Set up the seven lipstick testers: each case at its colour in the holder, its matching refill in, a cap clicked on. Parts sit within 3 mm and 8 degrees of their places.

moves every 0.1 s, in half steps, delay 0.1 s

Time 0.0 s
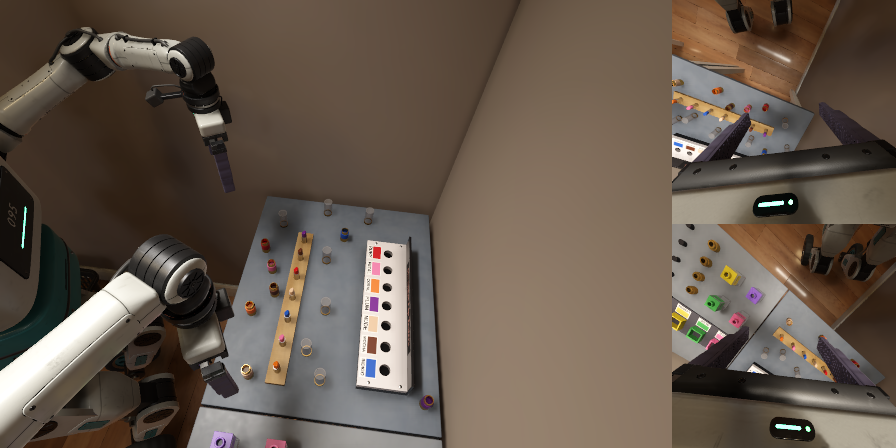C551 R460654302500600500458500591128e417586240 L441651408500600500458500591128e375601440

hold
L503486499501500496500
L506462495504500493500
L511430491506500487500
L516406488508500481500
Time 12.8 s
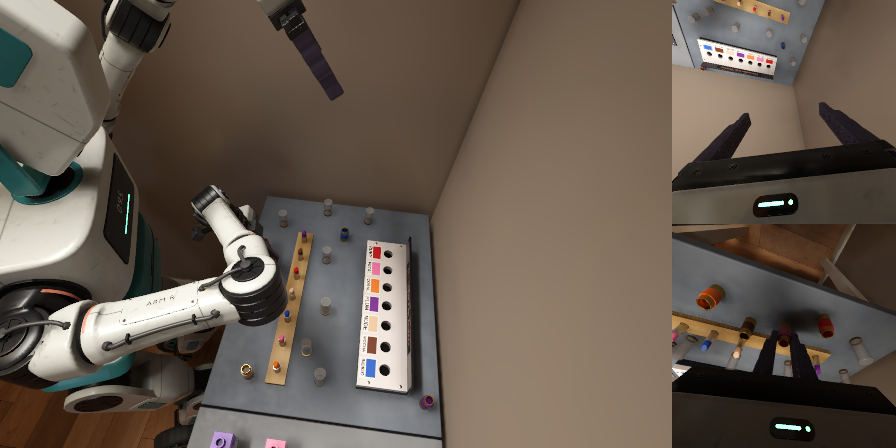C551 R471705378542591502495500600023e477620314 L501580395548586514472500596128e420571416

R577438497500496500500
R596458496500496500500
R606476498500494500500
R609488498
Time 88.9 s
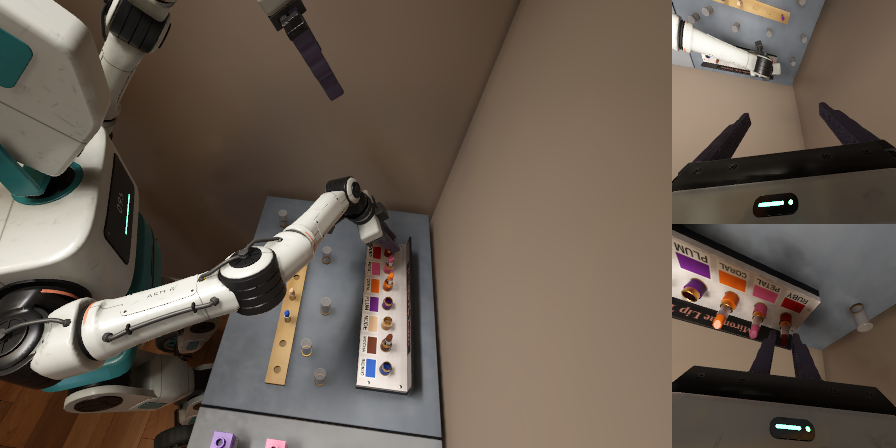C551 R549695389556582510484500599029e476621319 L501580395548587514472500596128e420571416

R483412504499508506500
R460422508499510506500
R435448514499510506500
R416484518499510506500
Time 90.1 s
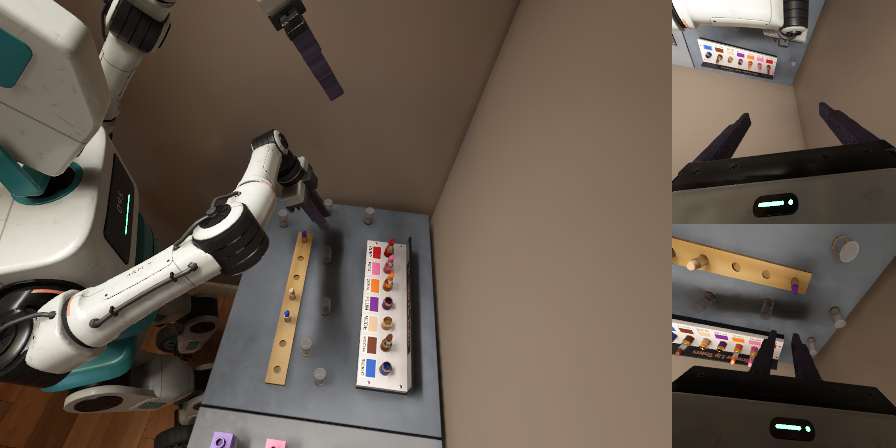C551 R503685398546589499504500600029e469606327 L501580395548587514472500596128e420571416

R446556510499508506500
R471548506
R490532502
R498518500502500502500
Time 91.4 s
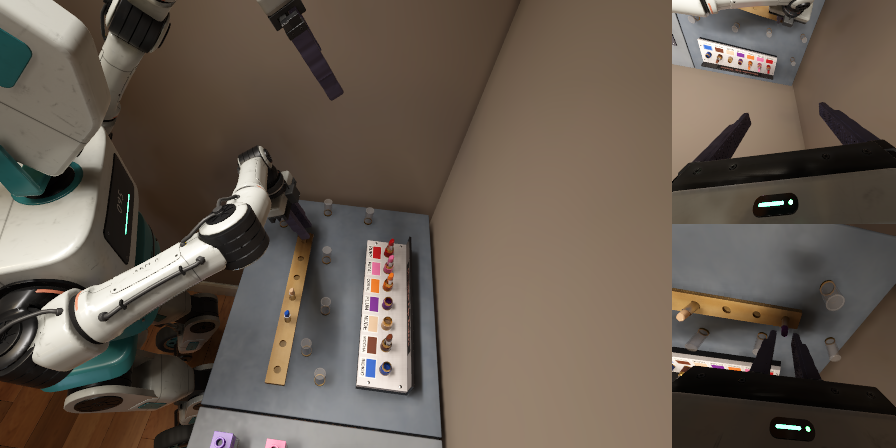C551 R490702401542591497509499600029e468613333 L501580395548586514472500596128e420571416

R500532500
R500522500
hold
hold
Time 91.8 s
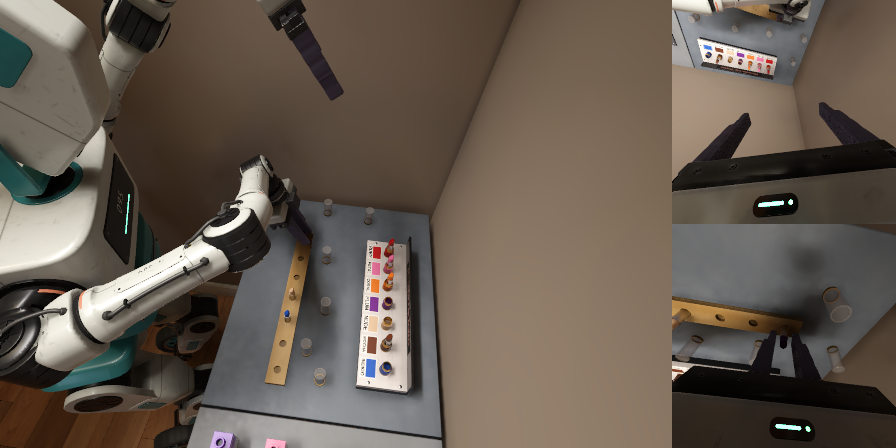C551 R490708401542591497509500600029e468617334 L501580395548586514472500596128e420571416

R500500500
R500500500500500500471
hold
hold
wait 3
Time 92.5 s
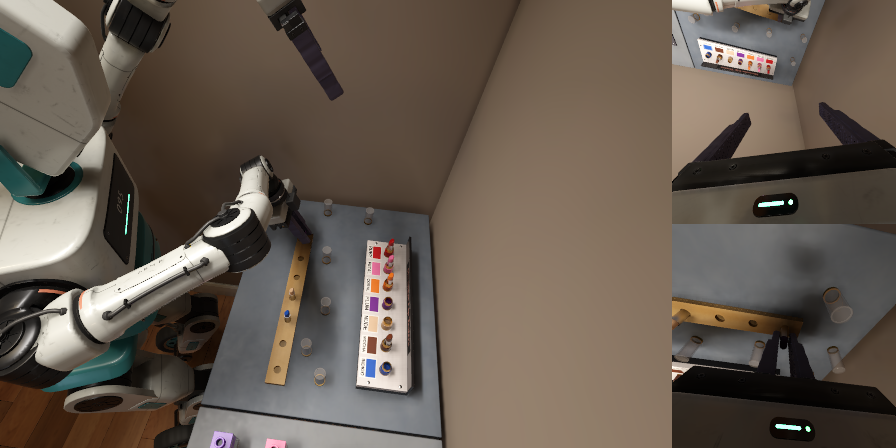C551 R490708401542591497509500600017e468617334 L501580395548586514472500596128e420571416

R500490500
R500474498
R512454490
R528436474
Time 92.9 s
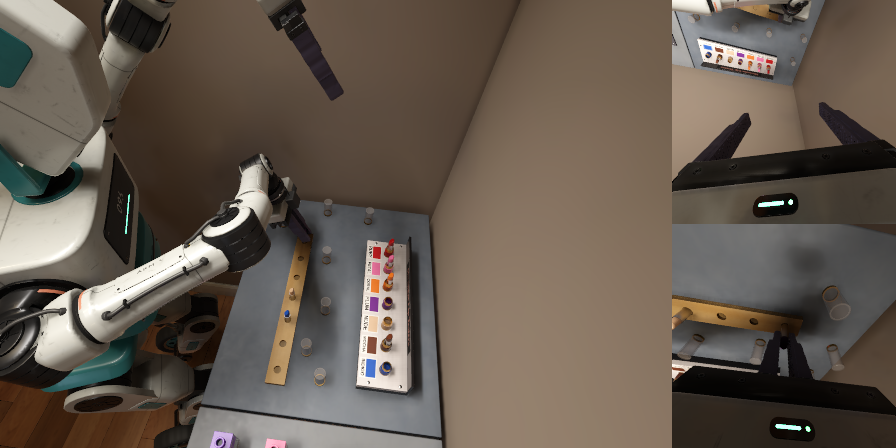C551 R490705401542591497509500600014e468616334 L501580395548586514472500596128e420571416

R545436456
R562450441
R571466434
R575480430
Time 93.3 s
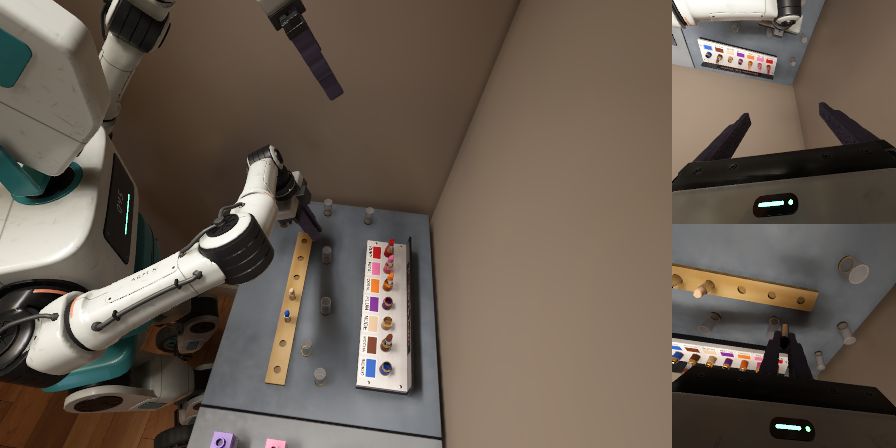C551 R500693392542591497509499600014e472608322 L501580395548586514472500596128e420571416

R576490426
R576494426
R577496429
R577498429
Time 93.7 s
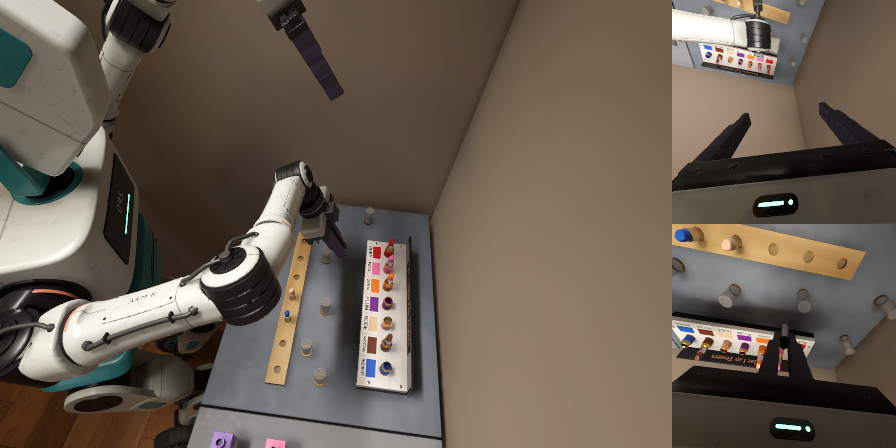C551 R516689376542591497509499600014e476607307 L501580395548586513472500596128e420571416

R575500428
R576500426e505506454
R573500430e502504460
R566500437
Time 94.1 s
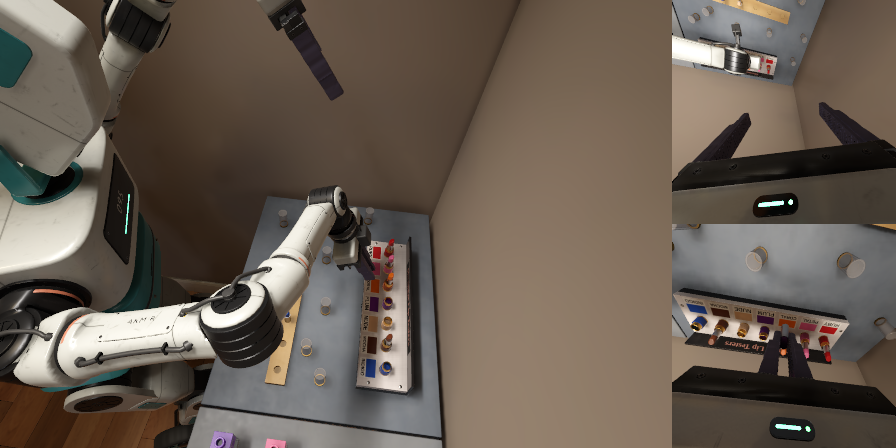C551 R533689360542591497509500600014e477609295 L501580395548586514472500596128e420571416

R550506453
R530510472
R514510488
hold
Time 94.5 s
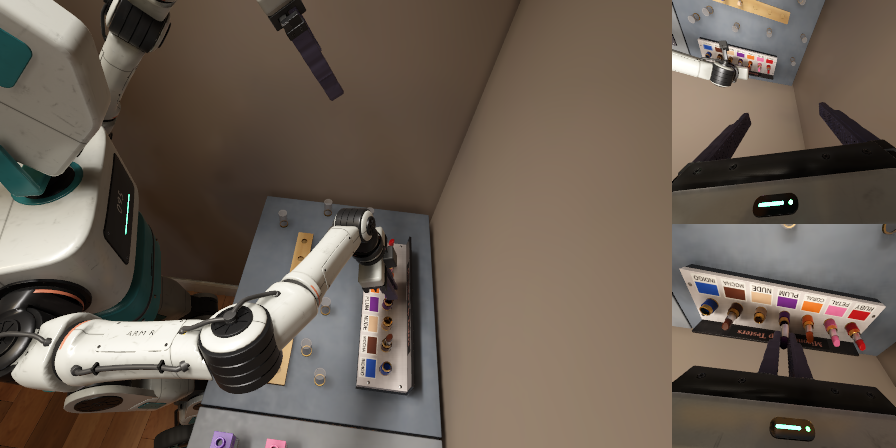C551 R544690350542591497509499600014e478611290 L501580395548586514472500596128e420571416

R500502498
hold
hold
R500504502
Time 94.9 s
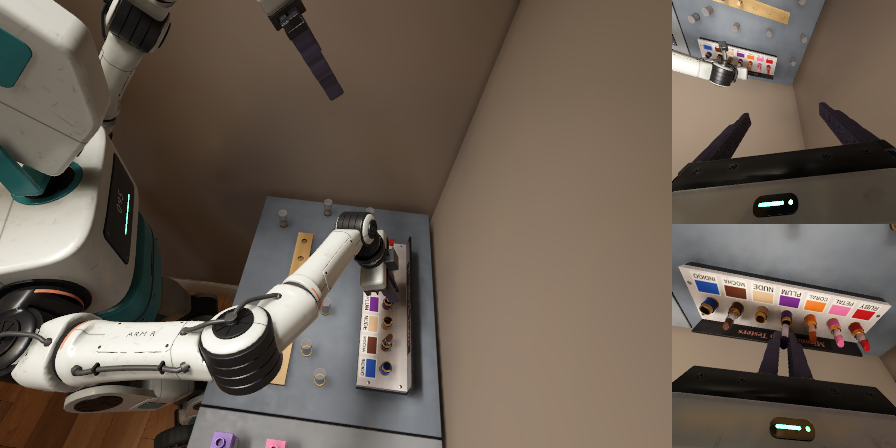C551 R545691349542591497509500600014e478612290 L501580395548586514472500596128e420571416

R500510502
R500518500
R500522500
R500522500
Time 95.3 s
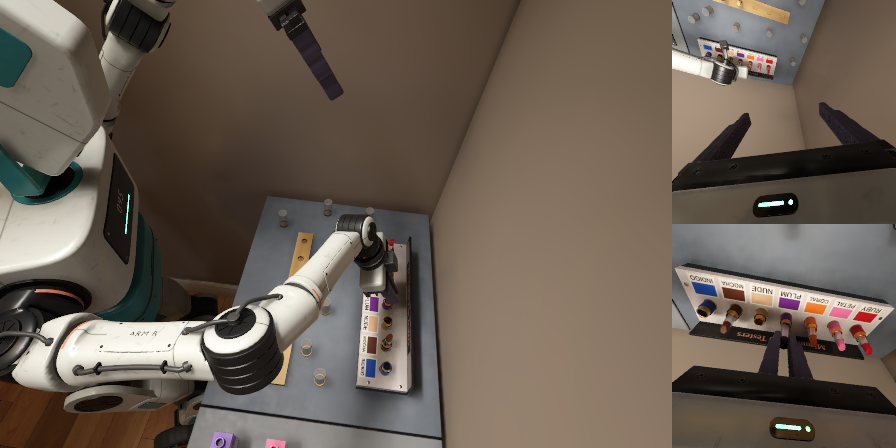C551 R545694349542591496509500600014e478613290 L501580395548586514472500596128e420571416

R500518500500500500515
R500510500
hold
hold
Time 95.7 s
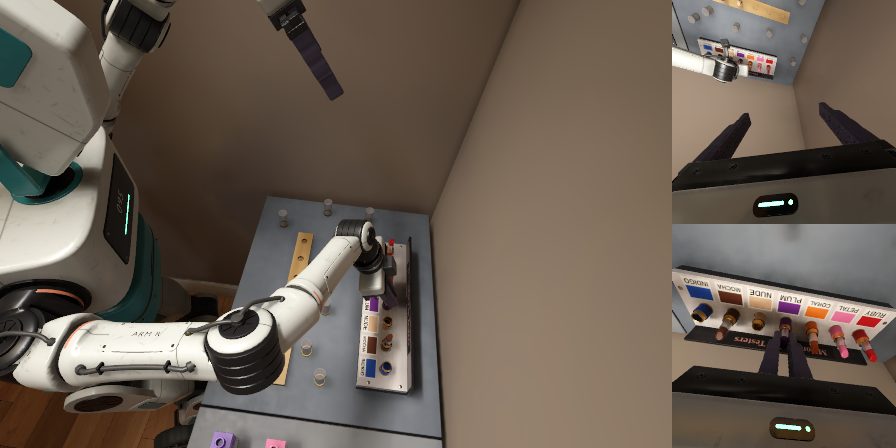C551 R545697349542591496509500600014e479614290 L501580395548586514472500596128e420571416

hold
hold
R500496500
R498476500500504500500
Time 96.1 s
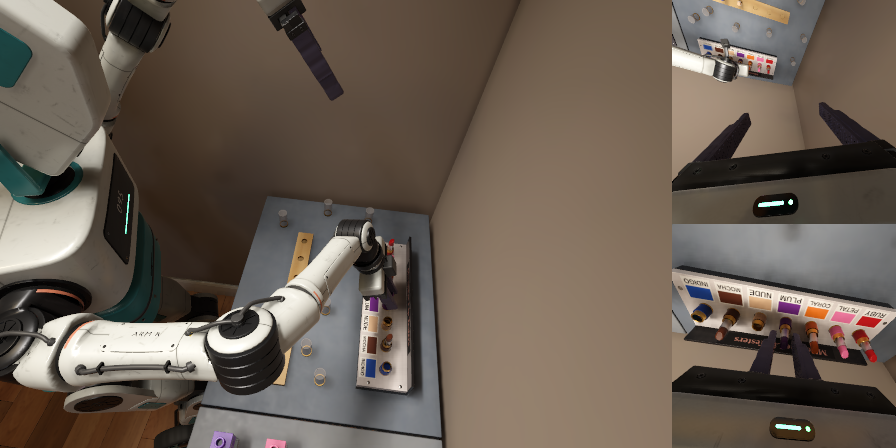C551 R545697349542591496509500600029e479614290 L501580395548586514472500596128e420571416

R496452499500508500500
R484428502500512500500
R463420505500514500500
R436452507500516500500
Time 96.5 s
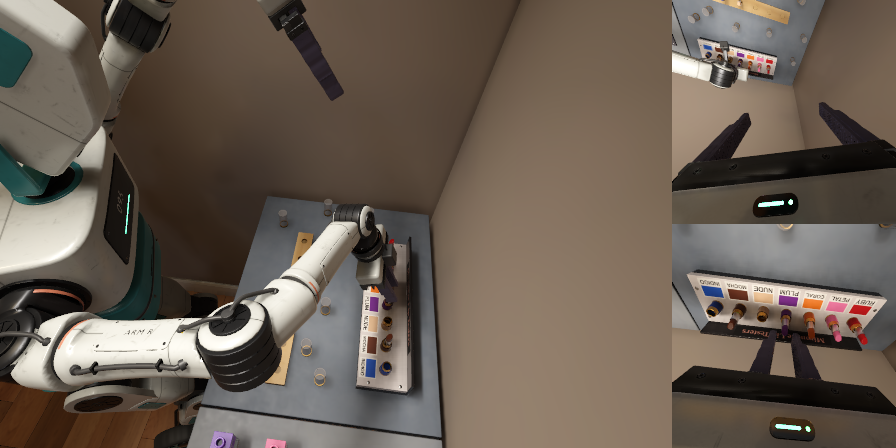C551 R542685349542591494516499599029e477610290 L501580395548587514472500596128e420571416

R412496509498516502500
R400522509498516502500
R397530511500516500500e494484511
R397532511500516500500e495486518
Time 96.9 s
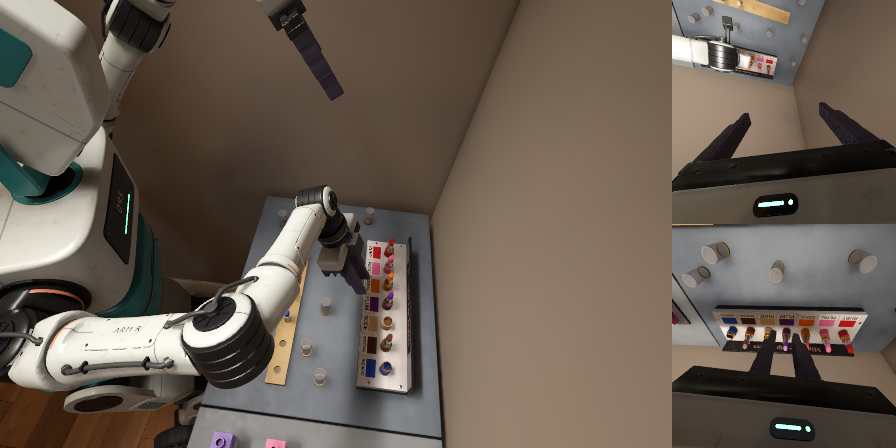C551 R523684351541590488528500596029e475603289 L501580395548587514472500596128e420571416

R397532511500516502500e498492526
R399532511500516502500
R401532511500516502500
R407532510500516502500
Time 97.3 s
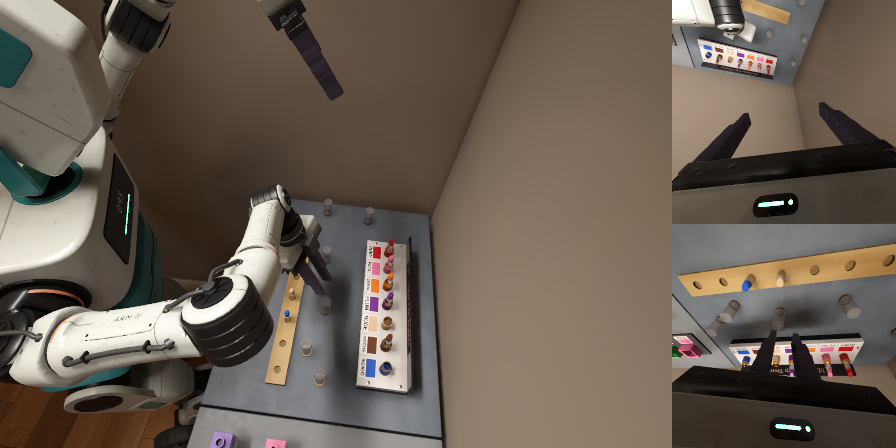C551 R501691354540590484539500592029e475601294 L501580395548587514472500596128e420571416

R420530508500514502500
R446526506500508502500
R473520504
R490512500
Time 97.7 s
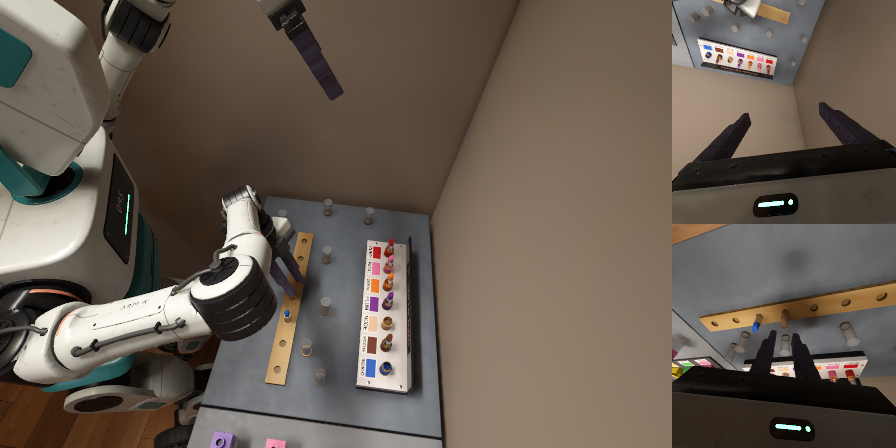C551 R486697355538590480546500589029e475603302 L501580395548586514472500596128e420571416

hold
hold
R500500500500502500500
hold
hold
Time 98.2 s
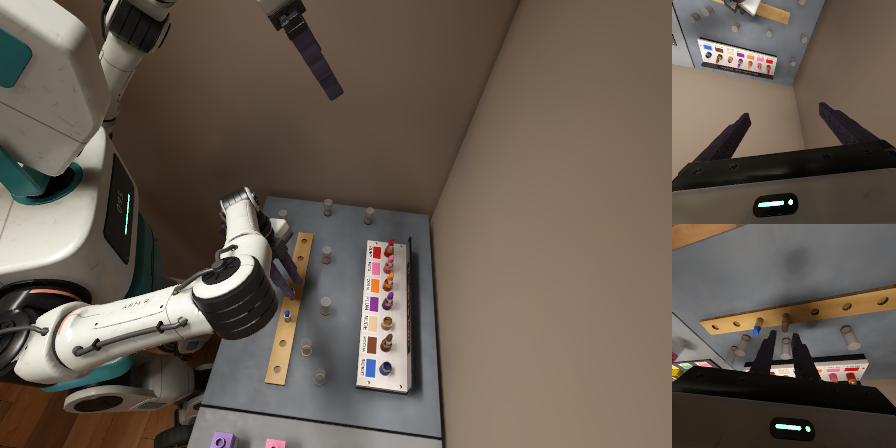C551 R485698355537591480546500589029e475604303 L501580395548586514472500596128e420571416

R500512500
R500524500
R502534500
R500540500
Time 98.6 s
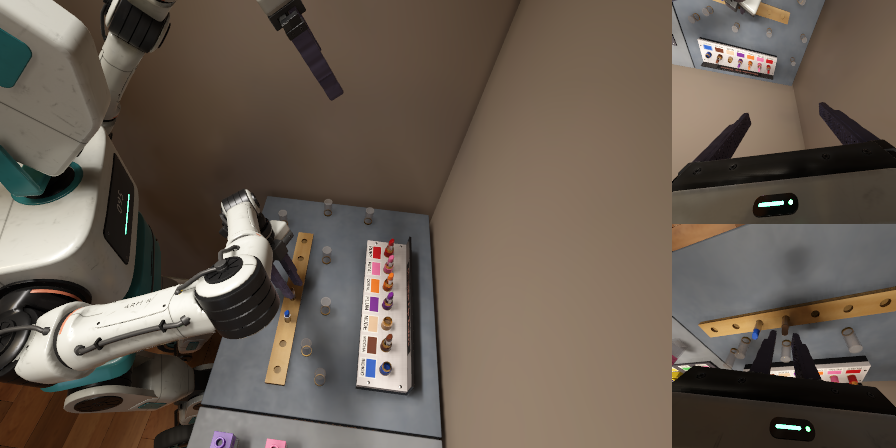C551 R485700355537591480547500588029e475605304 L501580395548586514472500596128e420571416

R500534500
R500522500
R500510500
hold
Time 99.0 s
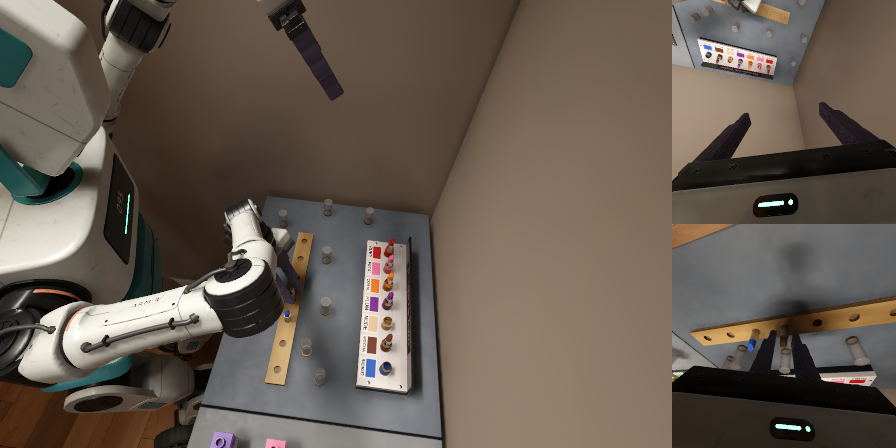C551 R485707355537591480547500588029e477609306 L501580395548586514472500596128e420571416

hold
R500500500502500500471
hold
R500500500500500500500
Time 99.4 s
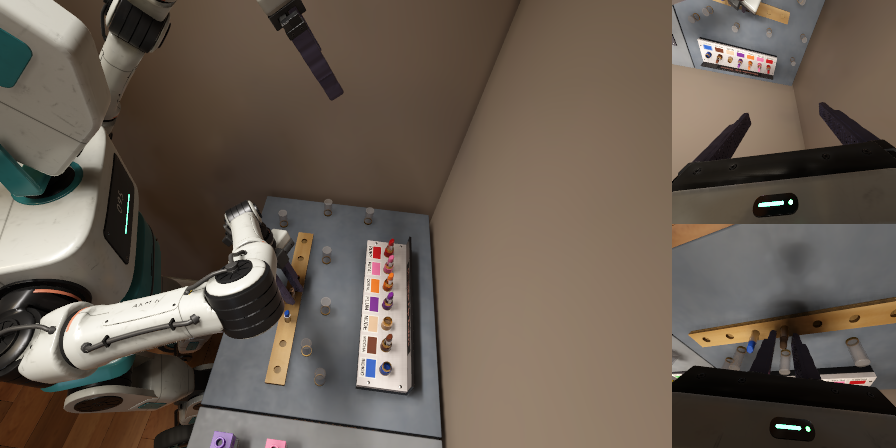C551 R485708355537591481547500588029e477609305 L501580395548586514472500596128e420571416

hold
hold
hold
R500496500
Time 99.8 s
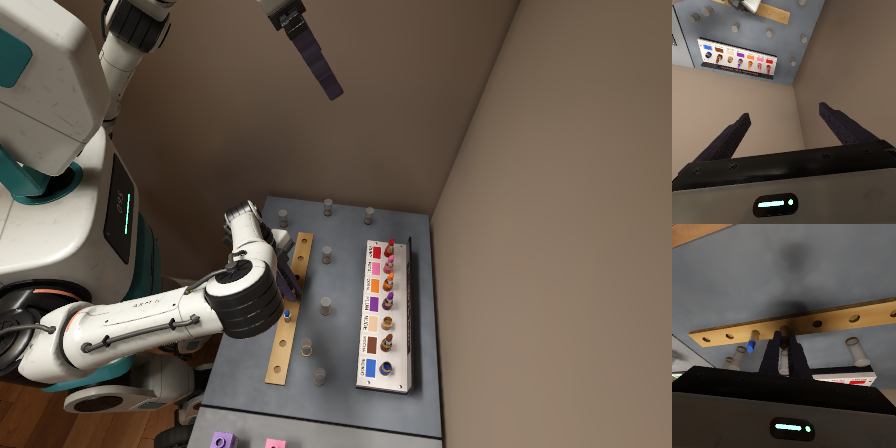C551 R485708355537591480547500588014e477609305 L501580395548586514472500596128e420571416

R500482500
R505466497
R528450490
R551440483e492464460
